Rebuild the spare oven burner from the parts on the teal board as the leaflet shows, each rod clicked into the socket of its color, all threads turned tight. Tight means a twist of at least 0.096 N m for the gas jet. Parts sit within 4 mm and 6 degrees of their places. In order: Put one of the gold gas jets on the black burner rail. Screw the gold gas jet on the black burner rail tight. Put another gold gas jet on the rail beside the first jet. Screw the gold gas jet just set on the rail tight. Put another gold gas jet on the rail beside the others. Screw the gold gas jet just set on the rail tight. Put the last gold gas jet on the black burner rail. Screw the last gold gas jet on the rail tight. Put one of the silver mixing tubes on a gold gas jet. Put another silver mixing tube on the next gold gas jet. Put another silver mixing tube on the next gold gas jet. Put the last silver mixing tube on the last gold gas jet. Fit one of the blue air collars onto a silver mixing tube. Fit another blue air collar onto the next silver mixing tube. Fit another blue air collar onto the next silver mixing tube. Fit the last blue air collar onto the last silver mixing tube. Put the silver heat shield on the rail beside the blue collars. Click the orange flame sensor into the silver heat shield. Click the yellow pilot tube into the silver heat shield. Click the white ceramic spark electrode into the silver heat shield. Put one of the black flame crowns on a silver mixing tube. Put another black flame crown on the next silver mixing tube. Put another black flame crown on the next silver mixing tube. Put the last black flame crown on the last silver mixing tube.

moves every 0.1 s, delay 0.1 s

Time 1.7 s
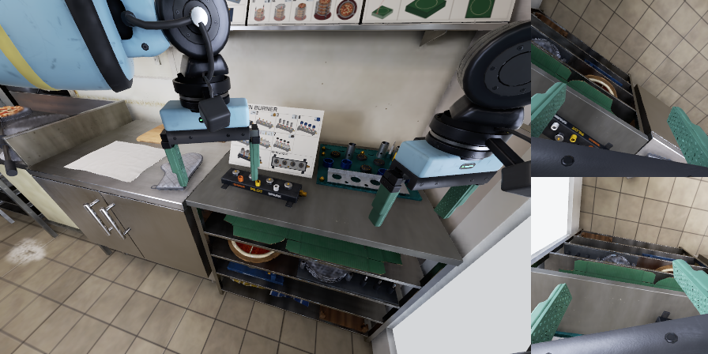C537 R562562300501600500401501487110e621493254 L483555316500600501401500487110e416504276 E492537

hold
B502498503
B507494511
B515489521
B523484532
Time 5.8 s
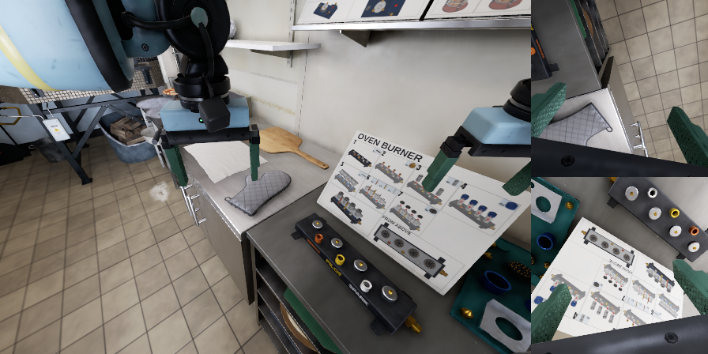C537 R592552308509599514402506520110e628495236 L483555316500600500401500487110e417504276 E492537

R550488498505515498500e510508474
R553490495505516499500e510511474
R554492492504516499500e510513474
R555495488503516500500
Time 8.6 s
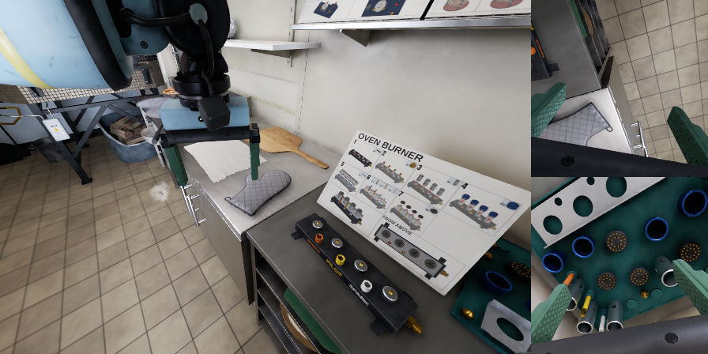C537 R674582272500600500461500592110e645541203 L483554315500600501401500487110e417504276 E492537

hold
E490500
E466499
E433499
E401498
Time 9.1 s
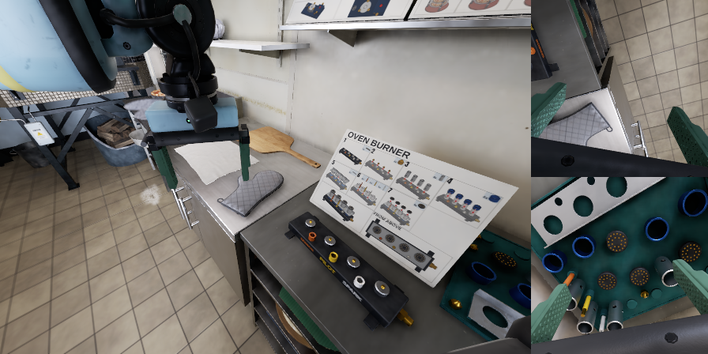C537 R667582292500600500451500587110e647541220 L472554312500600501403500475110e411504265 E485537

E380498
E374498
E385498
E412498
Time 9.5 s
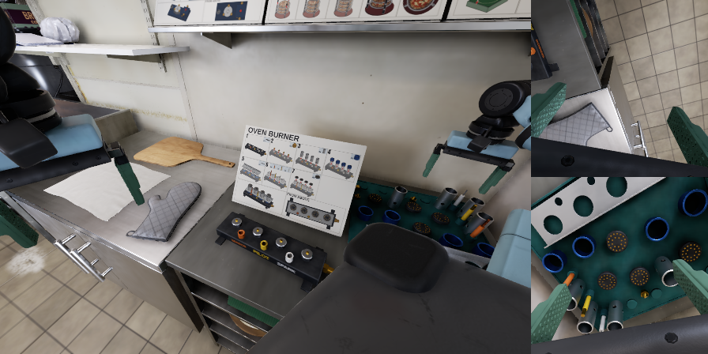C536 R612582366500600500414500551110e631541293 L433555286500600501428500430110e404505214 E455536

E448499
hold
hold
hold
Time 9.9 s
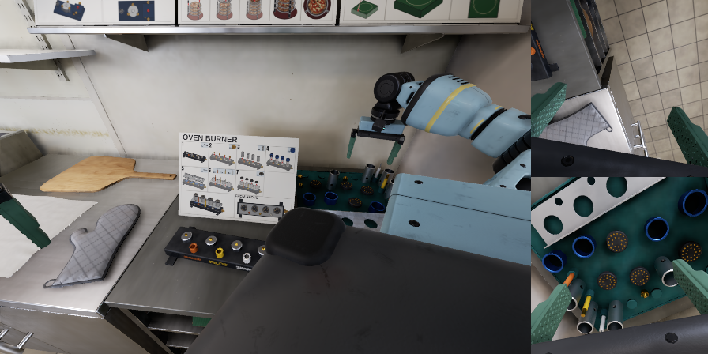C536 R586582383500600500406500535110e617541315 L424555272500600500442500418110e408505197 E445536

hold
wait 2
R494494496500496500494
R485491492500490500474e500494499
R474496486500480500500
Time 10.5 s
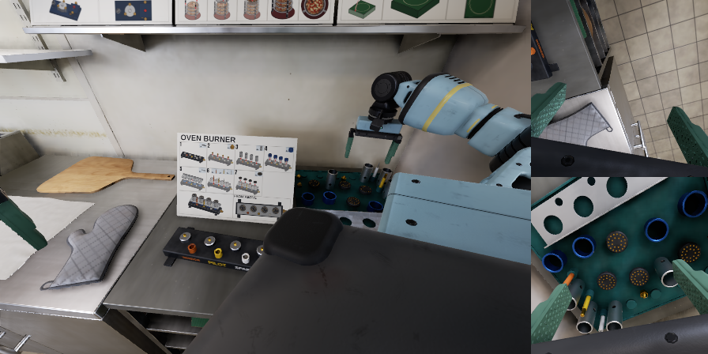C536 R583581382500600500405500530097e617540315 L424555272500600500442500418110e408505197 E445536

R465504480500470500474
R461510478500462500500
R462512479500459501476
R465513480499459501500e497507507
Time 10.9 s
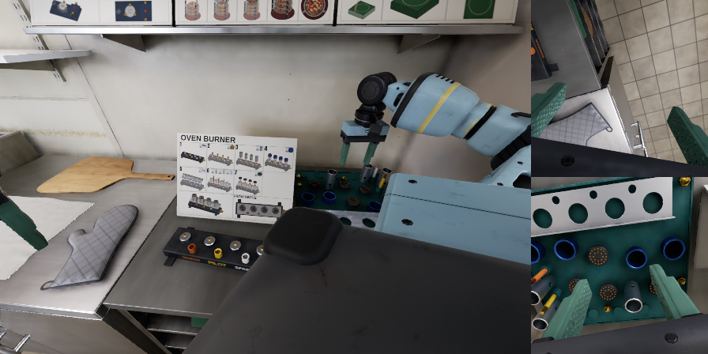C536 R568583374501600501402501482057e616541316 L423555272500600500442500418110e408505197 E445536

R466514481499458501480e496508509
R467515482500458501500e494505510
R468517482500459500500e493504511
R469521482499459500500e492504512
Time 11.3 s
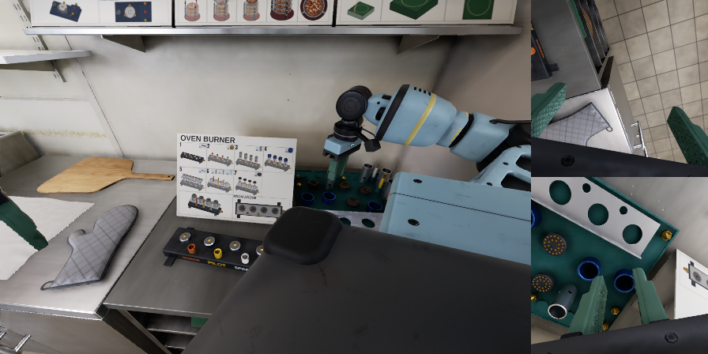C536 R553590366500600501431501427030e614544320 L423555272500600500442500418110e407505197 E445536

R470526483499458500500e490504514
R473532484500458501500e490504513
R475538485500460501500
R481542488500470500500
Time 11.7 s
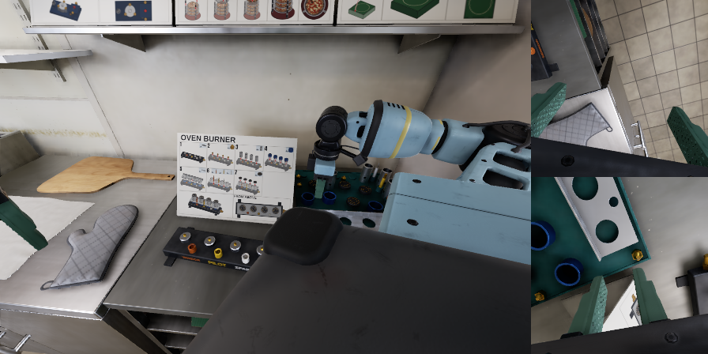C536 R541602358500600501488501401030e609545326 L423555272500600501442500418110e408505197 E445536

R486543492500480500500
R491538495500490501500
R496532497
R499524499500500500500
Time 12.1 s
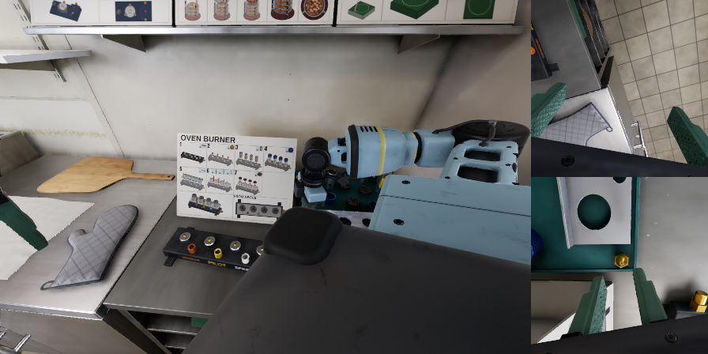C536 R535620355500600500515500401030e605546331 L423555272500600500442500418110e408505197 E445536

R500516500
R500508500
hold
hold
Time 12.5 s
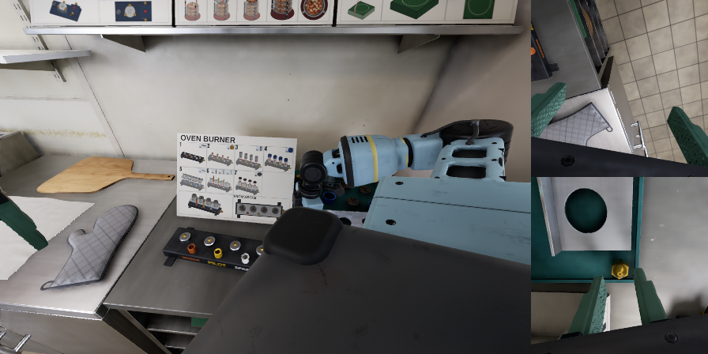C536 R535626355500600500514500401030e604546332 L423555272500600500442500418110e408505197 E445536

R500501500500509500500
R501503500500518500500e501504499
R502505500500521500500
R501505499500519500500
